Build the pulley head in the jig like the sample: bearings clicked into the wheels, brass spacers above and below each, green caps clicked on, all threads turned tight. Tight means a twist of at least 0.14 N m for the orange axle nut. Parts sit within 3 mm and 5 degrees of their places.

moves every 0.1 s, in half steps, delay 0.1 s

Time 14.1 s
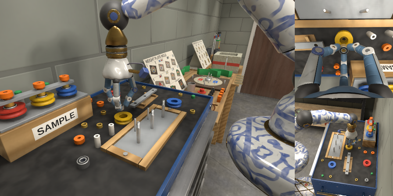C524 R478553369500600500413500450021t500481646i515509646m484509646e554464376

R514520491512500521500
R515516490513500523500
R512514493511500519500
R509510495510500515500
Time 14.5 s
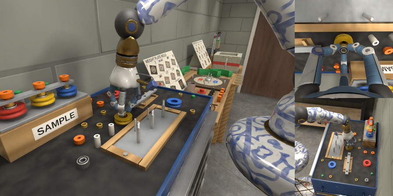C524 R480557368486599509414492449021t500481646i515509646m484509646e560458372

R507506497506500511500
R507504497
R506500498499500498500
R503500497495500493500
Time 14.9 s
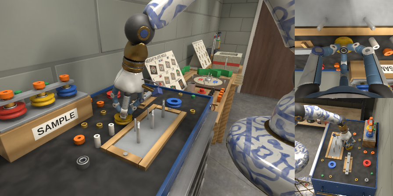C524 R482559367480597512415489449021t500481646i515509646m484509646e563455369

R502502499494500489500
R500502500493500488500
R498502501492500486500
R498502501490500485500
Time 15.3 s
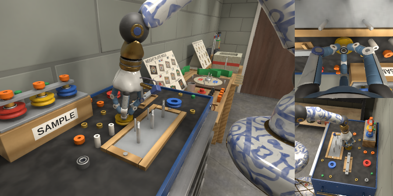C524 R482559367487599508414493449021t500481646i515509646m484509646e561457371

R499502503489500483500
R496502501489500483500
R498502501493500488500
Ri494498498m506495498
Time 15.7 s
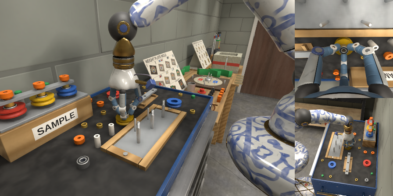C524 R482560367499600501414500450021t500482646i515509646m484510646e556462374

hold
hold
R499502503500498500500m505496498
R499502503500494500500t500502499i498499499m502498499
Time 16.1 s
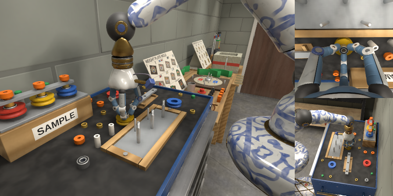C524 R482560367500600500414500450021t500481646i515509646m484509647e555463375

Rt500499500i501500500m499500500
R500502500i501501500m499501500
Rt500498500i502501500m498501500
Rt500498500i502502500m498501500
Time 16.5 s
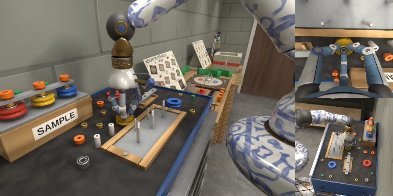C524 R482560367500600500415500447023t500480646i516509646m483510646e555463375

R500498500t500496500i504502500m496502500
R500494500t500496500i504503500
R500488500500504500500m497502500
R502484499500506500500i502501500
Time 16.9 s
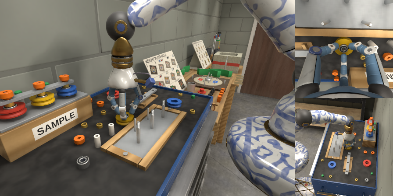C524 R482559367500600500415501448031t500476646i520512646m480512646e555463375

R502486499
R500490500
hold
hold
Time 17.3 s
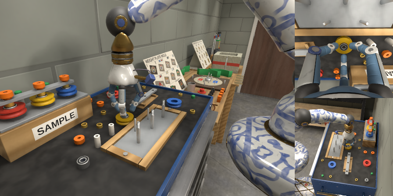C524 R482557367500600500414501450033t500476646i521512646m479512646e556462374

hold
Rt500504500i496498500m504498500
hold
Rt500504500i496498500m504498500
Rt500504500i496498500m504498500
Rt500504500i496498500m504498500
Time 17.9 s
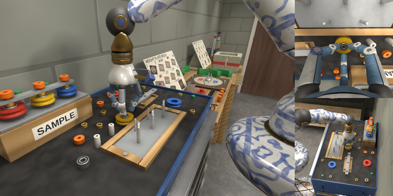C524 R482557367500600500414501450025t500479646i518510646m482511646e556462374

Rt500504500i496498500m504498500
Rt500504500i496497500m504498500
Rt500504500i496497500m504497500
Rt500504500i496497500m504497500
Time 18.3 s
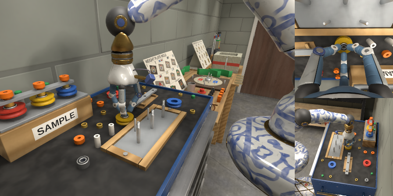C524 R482557367500600500414501450016t500484646i513508646m486508647e556462374

Rt500504500i496498500m504497500
Rt500504500i496498500m504498500
Rt500504500i496498500m505498500
Rt500504500i496497500m505498500
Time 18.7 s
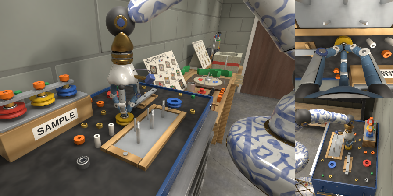C524 R482557367500600500414501450005t500489646i509505647m491505647e556462374

Rt500504500i495497500m505497500
R500502500t500505500
R498508501t500504498i494497496m506496496
R497516503t500505498i493496496m508496496
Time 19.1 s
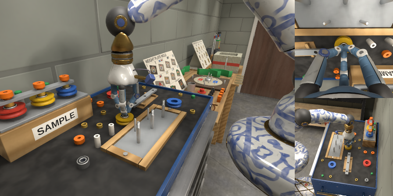C524 R482557367500600500414501450000t500492647i507504648m493504648e556462374

R497518503t500505497i492496496
R500518500
R500524500t500509496i488494494m511494494
R501530502t500517491i479489486m521489486
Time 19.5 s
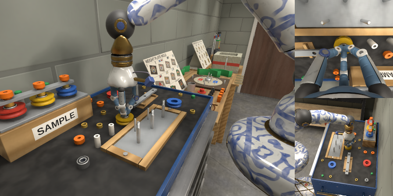C524 R481558367500600500414500450000t500492647i506503647m494503647e555463375

R501532502t500523486i471484477m529484477
R501532502t500523485
hold
R501528502t500522486i473485478m527485478
R501518502t500519489i476487482m524487482
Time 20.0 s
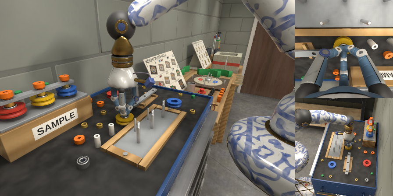C524 R481559367499600501414500450000t500494647i505502647m495502647e555463375

R501508502t500519488i475486481m525486481
R501496502t500520487i474486480m525486480
R501492502t500521487i473485479m526485479
R500492500t500522486i472485477m527484477
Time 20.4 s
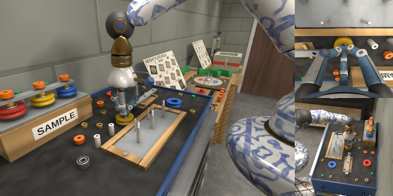C524 R481558367500600500414501450000t500494646i505503647m495503647e555463375

hold
hold
Ri472484477
R499492498t500518488i476486480m524486480
R498480494t500504495i491495491m509495491
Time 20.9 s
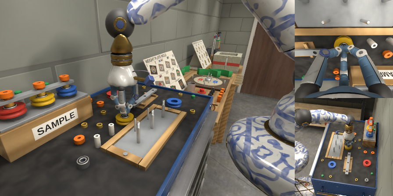C524 R481558367500600500414501450000t500494646i505503647m495503647e556462375

R492474478t500488499i509505498m491506498
R484476452t500483500i516509500m484510500
R473482427e478510476
R469492411i510506502m490506502
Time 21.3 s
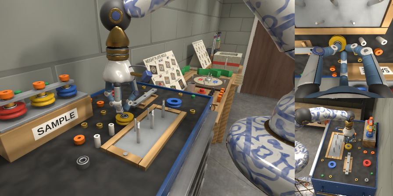C524 R479553360500600500414501450019t500481646i515508645m486508645e555462372

R467500406
R466504404i501501500m499500500
R465504402
R464502405t500501500i499500500m501499500
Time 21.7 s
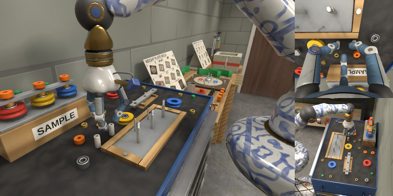C524 R472552341501600501414501450032t500476646i521511646m479512646e548466364

R468502414m501500500
R474502426
R481502445
R487502466
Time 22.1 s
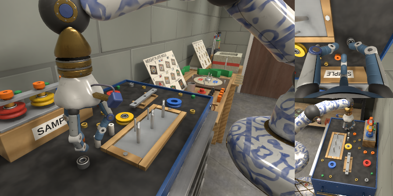C524 R466553323501600501414501450030t500477646i520511646m480512646e540473354

R493500481
R496500491
R498500494
hold
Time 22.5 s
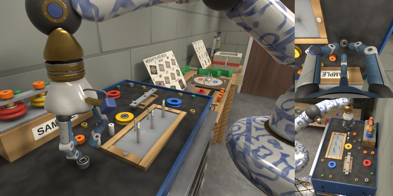C524 R464553320500600501414501450030t500477646i520511646m480512646e538476350

hold
hold
R500506500t500496500i503502500m496502500
R500516500
R500522500
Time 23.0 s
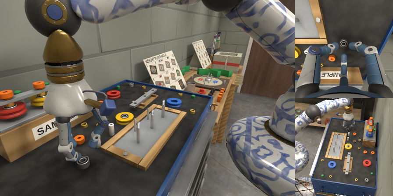C524 R464554319500600501414501450033t500475646i521512646m479513646e538476350

R501522502
R500522500
R502522499
R502520499
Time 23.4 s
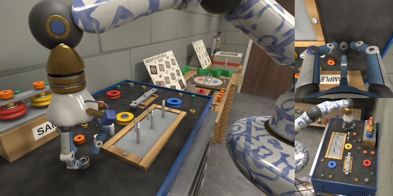C524 R464559319500600501414501450038t500473646i523513647m476514646e537477350

R500518500
R500512500
R500508500
hold
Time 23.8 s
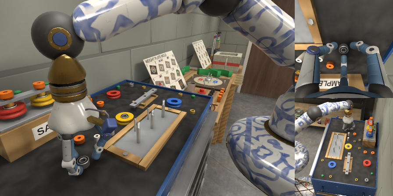C524 R464562319500600501414501450038t500473646i523513647m476514646e536478350

hold
hold
Rt500504500i496498500m504498500
hold
Rt500504500i496498500m504497500
